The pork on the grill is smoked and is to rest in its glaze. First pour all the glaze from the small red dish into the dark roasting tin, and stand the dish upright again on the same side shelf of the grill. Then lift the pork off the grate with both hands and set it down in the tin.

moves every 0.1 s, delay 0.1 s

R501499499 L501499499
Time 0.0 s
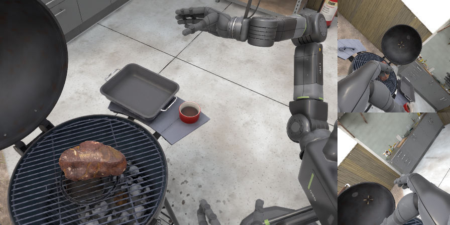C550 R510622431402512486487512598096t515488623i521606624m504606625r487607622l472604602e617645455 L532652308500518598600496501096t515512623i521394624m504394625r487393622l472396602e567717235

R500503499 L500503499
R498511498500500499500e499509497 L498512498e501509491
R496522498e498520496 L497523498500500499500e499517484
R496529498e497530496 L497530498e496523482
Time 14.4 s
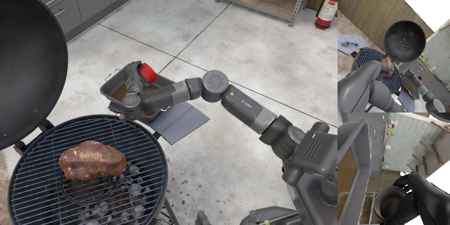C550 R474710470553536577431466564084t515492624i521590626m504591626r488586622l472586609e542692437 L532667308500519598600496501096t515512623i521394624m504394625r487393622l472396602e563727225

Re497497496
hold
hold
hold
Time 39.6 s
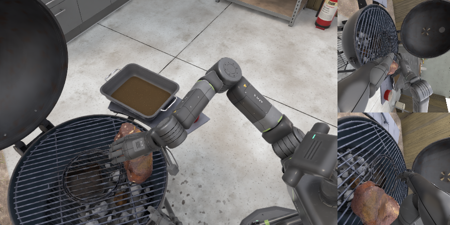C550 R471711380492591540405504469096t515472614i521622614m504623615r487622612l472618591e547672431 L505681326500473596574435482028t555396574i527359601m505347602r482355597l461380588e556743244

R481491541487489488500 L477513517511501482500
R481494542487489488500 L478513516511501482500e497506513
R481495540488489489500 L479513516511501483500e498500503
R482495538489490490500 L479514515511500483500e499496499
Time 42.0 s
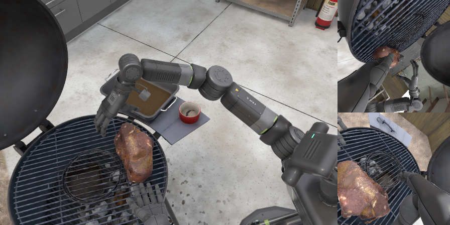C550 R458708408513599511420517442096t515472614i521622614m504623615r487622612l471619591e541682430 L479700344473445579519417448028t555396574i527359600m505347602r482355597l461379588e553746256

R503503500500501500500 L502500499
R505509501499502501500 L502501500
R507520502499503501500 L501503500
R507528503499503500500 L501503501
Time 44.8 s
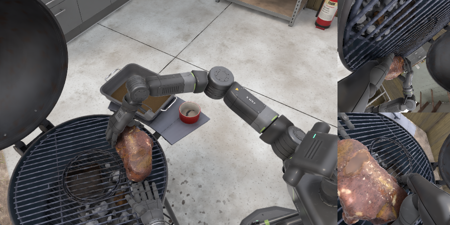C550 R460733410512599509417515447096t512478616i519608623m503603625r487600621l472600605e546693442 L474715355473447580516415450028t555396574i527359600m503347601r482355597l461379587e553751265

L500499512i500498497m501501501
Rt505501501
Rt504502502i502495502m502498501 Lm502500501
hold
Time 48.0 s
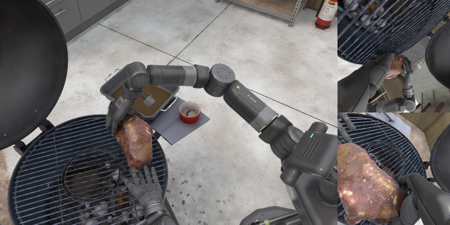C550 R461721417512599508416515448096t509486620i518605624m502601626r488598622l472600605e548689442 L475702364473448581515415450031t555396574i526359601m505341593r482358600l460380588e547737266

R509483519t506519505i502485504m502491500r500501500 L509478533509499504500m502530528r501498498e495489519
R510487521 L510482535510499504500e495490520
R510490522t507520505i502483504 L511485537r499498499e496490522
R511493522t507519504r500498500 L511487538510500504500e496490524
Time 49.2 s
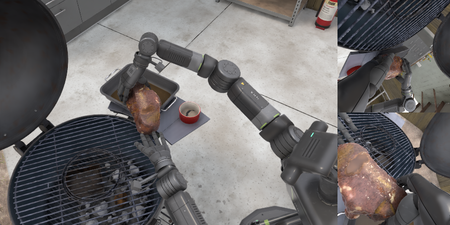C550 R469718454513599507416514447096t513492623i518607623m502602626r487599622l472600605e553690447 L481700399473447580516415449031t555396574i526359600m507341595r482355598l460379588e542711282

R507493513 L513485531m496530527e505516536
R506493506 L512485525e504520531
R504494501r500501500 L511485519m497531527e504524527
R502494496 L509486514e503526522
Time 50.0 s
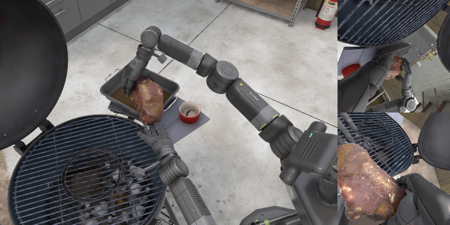C550 R471717461513599507417514447096t512492623i519607623m502602626r487599621l472600605e551689446 L483700407474446580517416449031t555396574i526359600m504341595r482355598l460379588e543709289

hold
R502494490 L508485508
Lm499531527
Lr501501501
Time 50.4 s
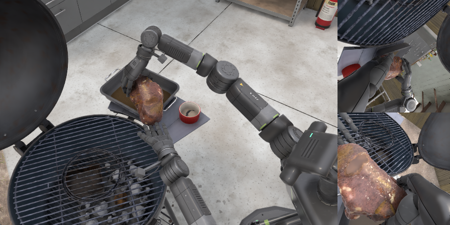C550 R471717461513599507417515447096t512492623i519607623m502602626r487599621l472600605e551689446 L483700407473446580517416449031t555396574i526359600m504341595r481355598l460379588e543708289

R502495491
R502496491502498501500 Lr501501500
R502498492 Lr501499498
R502499493501497501500 L508485509r501499499
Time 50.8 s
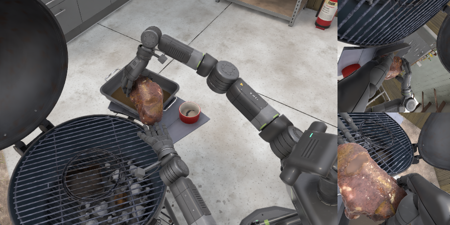C550 R471718461512599507417514446096t513492623i519607623m502602626r487599621l472600605e552690446 L483700407473447580517416449031t555396574i526359600m504341595r482356598l460379587e543708289

R501501495500497502500
R501503496500496503500 L508485509
R501505496500496503500 L509485509r500501501
R501505496500496503500r500501500 L509486510
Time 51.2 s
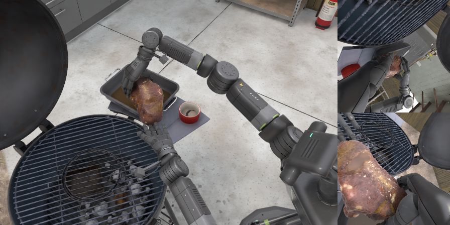C550 R470721463509599504418510444096t515492623i519607623m502602626r487598621l472600605e552692447 L483699407473446580517416449031t555396574i526359600m504342595r483355597l460379587e543709290

R500505497500497503500 Lm500531527
R500505497500497503500 L508486509l500500499
R500505498500496503500t500517501r500499500
R501505498500496503500 L509488506
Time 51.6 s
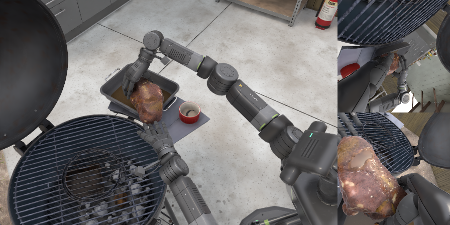C550 R470725465506600500419505441096t518492624i518608623m503602626r487599621l472600605e552694448 L483699408473445579518416448030t555396574i526359600m505343597r483355598l460380589e543709291

R500506498500496503500 L509490505m498530525l500500499
R500506498501496504500t499516501i502481505r500501500 L508492504m498530524l500497496
R500505498501497504500 L508492504m499528522
R500503498501497504500 L508493504m499525517
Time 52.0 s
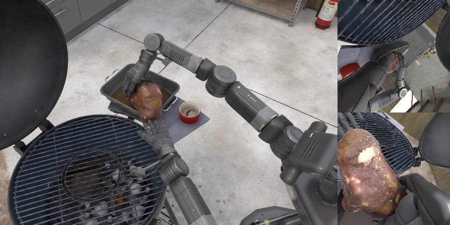C550 R470730466504600497421501438096t519494624i518608623m504602626r487599621l472600605e551697448 L483699407474443578518418446021t555396574i526359600m505361615r483355598l461380589e543711290

R500502498501497504500t497515501i502480505r500499500 L508495504m498513508l499497496
R500504501501498503500 L504500499m500484489
R500504501t494514501 Lm501475482
R500502500501499502500t493514501r500501500 Lm501477482
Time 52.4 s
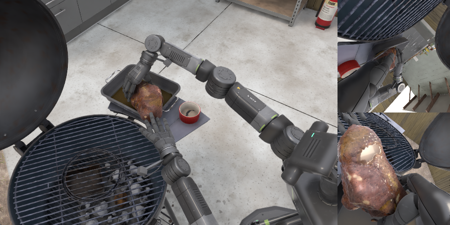C550 R470732467501600495423498437096t521494624i519609623m504602626r487598621l472600605e550698447 L484698408475438575519421441021t556396574i526359600m504362616r483355598l461380589e543716292

Lm501482484
Lm500484484
Rt494515501i503480505m500490500r500499500 Lm501485485
Lm501486485
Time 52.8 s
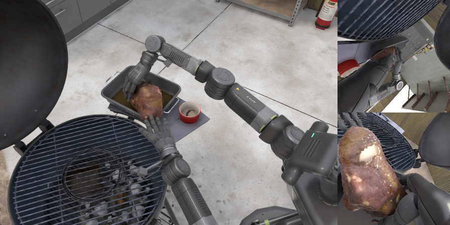C550 R469732467500600495423497437096t519494624i518608623m504602626r487599621l472600605e549698446 L484697408475438574519422441025t555396574i526359600m504354609r483355598l461380589e543716292

Lm501487485
Rr500501500 Lm502487484
R500496495 L503501498m501490487
L505498494m501497495
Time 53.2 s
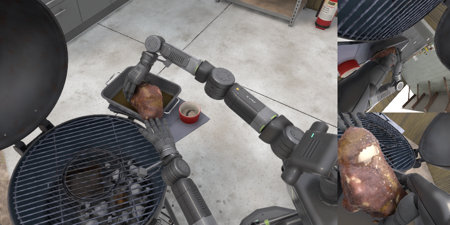C550 R469732467501600495423497437096t519494624i519608623m504602626r487599621l472600605e549698446 L485698408475438575519421441031t555396574i526359600m505342597r483355598l461380588e543716291

Rr500499500 L506496489m500498497
L506494485m500503504
L507492481m499505506
Rr500501500 L509491477
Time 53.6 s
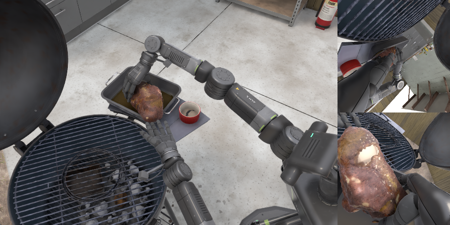C550 R469732467501600495423497436096t519494624i520608623m504602626r487598621l472600605e549698447 L486697403475439575519421441030t555396574i526359600m505343598r483355598l461379588e542714285

Rt498508502i501490503m500495500r500501500 L512487470m499503504
Rt500499500i499500500m500501500r500501500 L514484462i500498497
Ri500501499l500501499 L516481456
Rt501500500i500502499m500502500r500502500l500502499 L517480452
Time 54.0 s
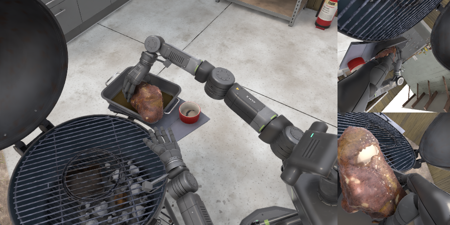C550 R469732467500600496423498436096t518491623i519610622m505604626r487599622l472600604e550698447 L491691388475439575519421442029t555396574i526359600m504346602r483355598l461379588e543705269

Rt501500501i500502499m500502500r500503500l500503498 L517482456
Rt501499500i500502498m500503499r500503500l500504498 L514484462
Rt500492498i501509494m500509496r500512497l500507495 L511487473
Rt499485492i501512491m500514491r500516494l500512491 L507491481
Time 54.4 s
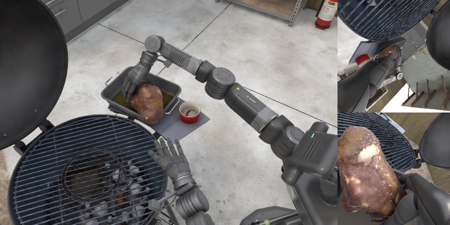C550 R469732467500600497423498436096t517487623i520613620m505608625r487604621l472605602e550698447 L496686375475439575519421442029t555396574i526359600m504346602r483355598l461379588e547698254

Rt501482489i502515489m500511493r501512494l499514489 L505495489
Rt498485488i501507494m500508494r500509495 L503497495
Rt498497496i501501499r500506496
Rt498503501i500496503l500502498
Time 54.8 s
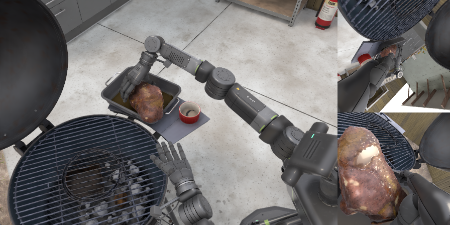C550 R469732467500600497423498436096t516468611i521625611m505620617r487619614l471618592e550698447 L496685372475438575519421441029t555396574i526359600m504346602r483355598l461379588e548698252

Rt499505504i500495504
Rt500504503i500496504
hold
Ri500499501l500501499
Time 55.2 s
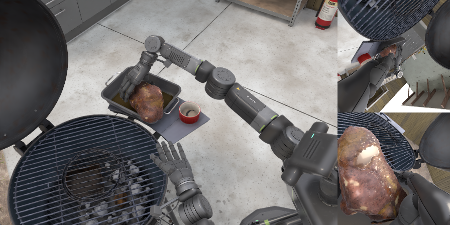C550 R469732467500600497423498436096t515474615i521621615m505621616r487621613l472617593e550698447 L496685373475438575519421441029t555396574i526359600m504346602r483355598l460379588e547698252

hold
hold
hold
hold
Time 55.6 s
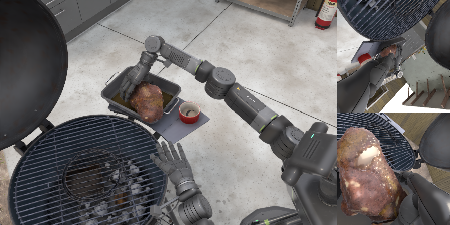C550 R469732467500600497423498436096t515474615i521620615m505621616r487621613l472617593e550698447 L496685373475438575519421441029t555396574i526359600m504346602r483355598l460379588e547698252

hold
hold
hold
R503494497500501500500t500498499i500501499m499502499r500501499l499502498
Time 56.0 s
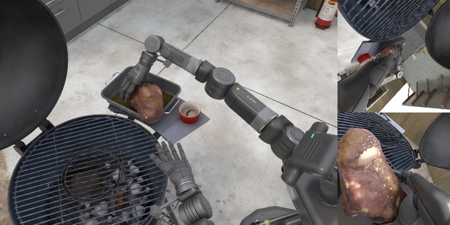C550 R469732467500600497423498436096t515474615i521620615m504621616r487621613l472617593e550698447 L496685373475438575519421441029t555396574i526359600m504346602r483355598l460379587e547698252

R504489497500502500500
R505479495500504500500
R506470493500506500500e510488506
R508459489500508500500e513483506 Ll500500499
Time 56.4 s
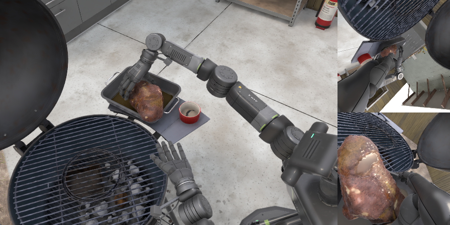C550 R470725466500600497420498440096t515472614i521621614m504622615r487622612l471617592e553696449 L496685373475438575519421441029t555396574i526359600m504346602r483355598l460379587e548698252

R510452486500510499500l500501499e516483506
R513456477500514499500e523489513
R514461468499517500500e528496518 Ll500500499
R518476461499519499500l500501499 Ll499497496
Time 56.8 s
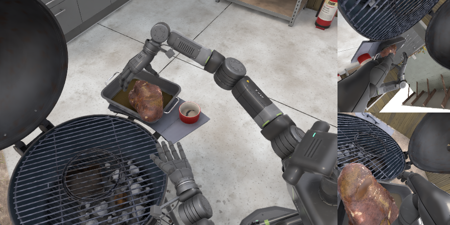C550 R474710458500600497411499454096t515472614i521621614m504622615r487622612l472618592e562691455 L497686372475438575519421441029t555396574i526359600m504346602r483355598l461381590e547698252

R518482456499520499500
R517489457499518499500 Ll499496495
R514492463499515499500
R510494473499511499500
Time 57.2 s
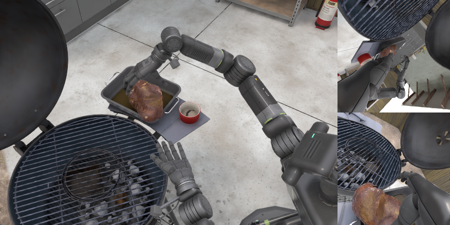C550 R480704442500600496403499477096t515472614i521621614m504622615r487622612l472618591e570694459 L497685373475438575519421441029t555396574i526359600m504346602r483355598l460380589e547698252

R507496482499508500500e498505501
R505497490499504500500e497504500
hold
hold
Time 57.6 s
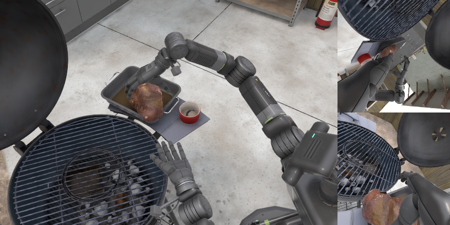C550 R481704438500600495401499484096t515472614i521621614m504622615r487622612l472618591e570695460 L496685373475438575519421441029t555396574i526359600m504346602r483355598l460380589e547698252

hold
R501502499
R501507499500499499500
R502517500501497498500
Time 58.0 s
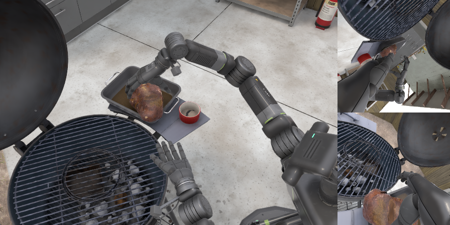C550 R481706438501600495401500483096t515472614i521621614m504622615r487622612l472618591e570696460 L497685373475438575519421441029t555396574i526359600m504346602r483355598l460380588e547698252

R502523500501496497500
R502527500501496498500
R501526500500497499500
R501526500
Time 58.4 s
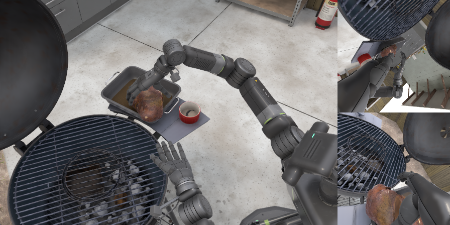C550 R482716438504600496402503478096t515472614i521621614m504622615r487622612l472618591e572699461 L496685373475438575519421441029t555396574i526359600m504346602r483355598l460380588e547698252

R501523499t500503502i500497502m500497502r500497502l500497503
R501518499t500505504i500495504m500495504r500495504l500495505
R501512499t500505503
R501505499500500500500i500495504m500495504r500495503l500495504
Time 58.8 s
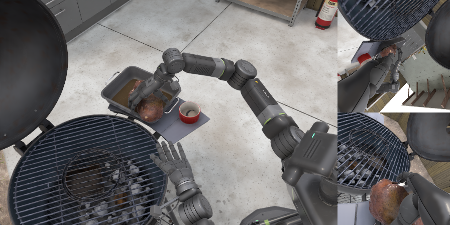C550 R481723438504600496402503478096t515477617i521617618m504618619r487618615l471613596e574702463 L497685373475438575519421441029t555396574i526359600m504346602r483355598l460379588e547698252

Ri500494503m500494503r500494503l500495504
Rt500502501i500493504m500494504r500495503
Rt500502501i500494503m500494503r500496503l500496503
Rt500504502i500496503m500495503r500496503l501494504
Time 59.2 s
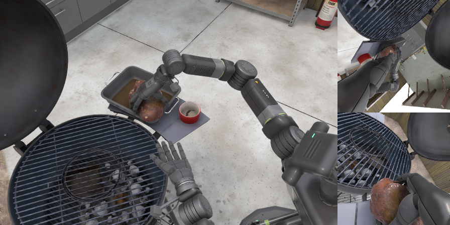C550 R482724438504600496402503478096t515479618i521610622m504611623r487612619l471608600e574703463 L496685373475438575519421441029t555396574i526359600m504346602r483355598l460379588e547698252

Rt500504502i500495503m500494503r500495503l501493504
Rt500503502i500495502m500495502r500494502
Rt500504503i500494502m500499500r500494501l500497502
Rt500504502r500499500l499501500
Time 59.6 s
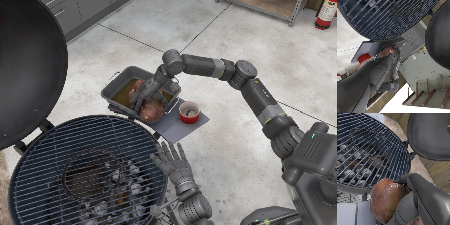C550 R481724438504600496402503478096t515483621i521604624m504607625r487607621l472602603e574703463 L496685373475438575519421441029t555396574i526359600m504346602r483355598l460379588e547698252

Rt500506503r500501500
Rt500507503i500497501m500501500l500499501
Rt500505502r500501500l500497502
Rt501511502i500491502m500497500r500499500
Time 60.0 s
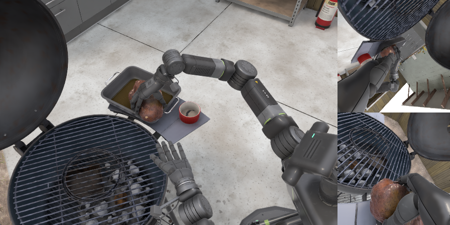C550 R482723438504600496402503478096t514487623i521604625m504609624r487609621l472601604e574703463 L497685373475438575519421441029t555396574i526359600m504346602r483355598l460379588e547698252

Rt501524504i500484503m500493501r500496501
Rt501534503i499477503m500489501r500495501
R502499499i499478503
Rt501535504i499474502m501486502l500498501
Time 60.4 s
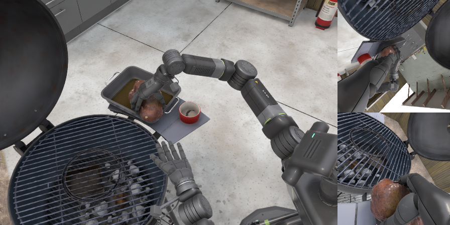C550 R482724438504600496402503478096t515492624i521602625m503606625r487607621l472599605e574703463 L497685373475438575519421441029t555396574i526359600m504346602r483355598l460379588e547698252

Rt501534503r501493502l500497501
Rr501493502
R501498500m500489501
R501495502
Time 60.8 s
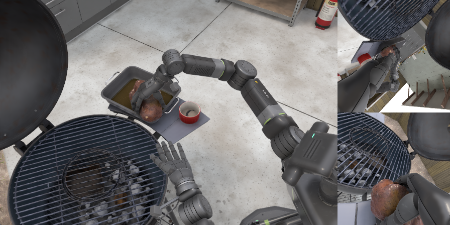C550 R481724438505600496402504478094t515493624i521599625m504604625r488605622l473594607e573702463 L496685373475438575519421441029t555396574i526359600m504346602r483355598l460379588e547698252

R500493506
R499491512500499501500
R498491517500498501500
R498493520500496501500 Ll500500499
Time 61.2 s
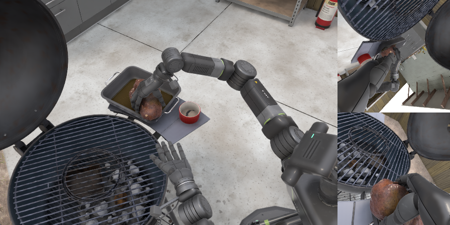C550 R481723442505600496403503476094t516493624i521599625m504603626r488604622l473593608e573702462 L496685373475438575519421441029t555396574i526359600m504346602r483355598l460379587e548698252

R498497520500495500500
R498497521500495500500t498534502r500497500
R498497517500495500500 Ll500497496
R499497513
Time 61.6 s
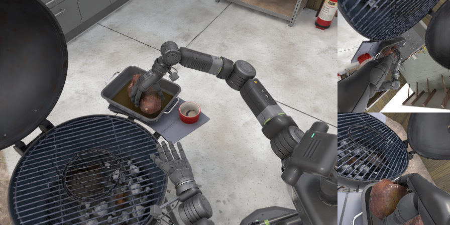C550 R480723451505600496405503469093t517493624i521599625m504603626r488604622l473593608e572702462 L496685373475438575519421441029t555396574i526358600m504346602r483355598l461380589e548698252

R500498506500498500500t497533502r500496501l500503499
R500496503
hold
Ll499498497
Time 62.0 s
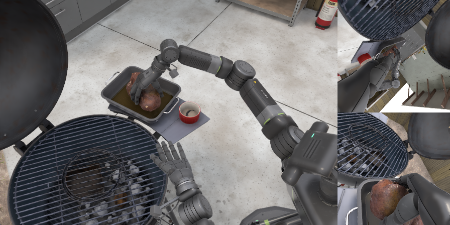C550 R479723452505600496405503468093t516493624i521599625m504603626r487604622l473595607e572702462 L496685373475438575519421441029t555396574i526358600m504346602r483355598l461379588e548698252

R501496499t496533502l499499500
hold
R501499501502499500500 Li500499499
R501502503504499501500t495533502i500477501m501490500l500502500
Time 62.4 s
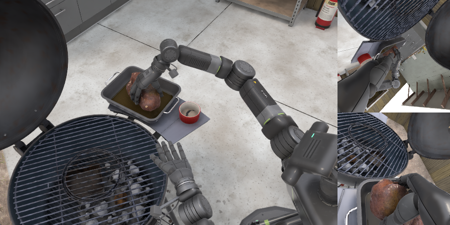C550 R479724452505600497405504468093t516493624i521599625m504603626r487604622l472594607e572702462 L496685373475438575519421441029t555396574i526358599m504346602r483355598l461380588e548698252

R500507505507498502500 Li500498497
R500510506510497502500 Li500499498
R500512506511496502500
R501512504510496502500 Li500500499
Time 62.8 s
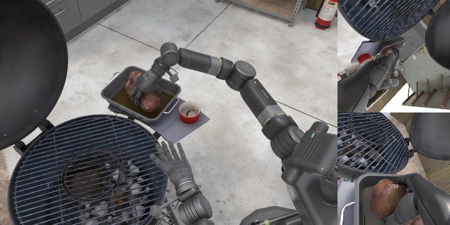C550 R479729455502600508406505466093t514493624i522598625m504603625r488604622l472596606e573704463 L496685373475438575519421441029t555396574i526359600m504346602r483355598l461380588e548698252

R502511503510497502500 Li500499499
R502510502510497502500 Li500499499
R501508501508498502500t498532503m500490501
R502505501506498501500 Li501498498
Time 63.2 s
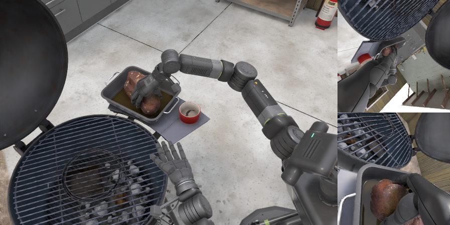C550 R479734457499598521407507463093t514492624i522598625m505603625r488604622l472596606e575706464 L496685373475438575519421441029t555396574i526359600m504346602r483355598l461380588e548698252

R501500500503499501500 Li501498497
Li500499498
R501497500
Li500499499
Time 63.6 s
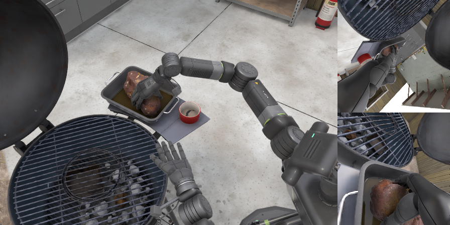C550 R479735457498597524408507462094t514492624i522598625m505603625r488604622l472596606e576706464 L496685373475438575519421441028t555396574i526360601m504346602r483355598l461379588e548698252

Li500499499
R502498499
R502499499t499533503i498479501 Li500498498
R502502499t500516503i499489501m500495500r500498500 Li501498497
